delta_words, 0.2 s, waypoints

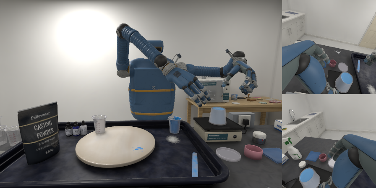R 344 176 891, 62 77 16, 19 6 -98, 109, tips 26 8 198, 37 143 200, 7 143 199, -22 143 194. L 613 136 1008, -61 76 -20, -37 -6 93, 110, tips 26 -7 198, 37 -142 200, 7 -143 199, -22 -143 194. Camera 452, 0 18 98, 100 1 0

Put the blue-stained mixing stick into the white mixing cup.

R left 2 open 1t500500500i500500500m500500500r500500500 L left 2 open 1i500500500m500500500r500500500
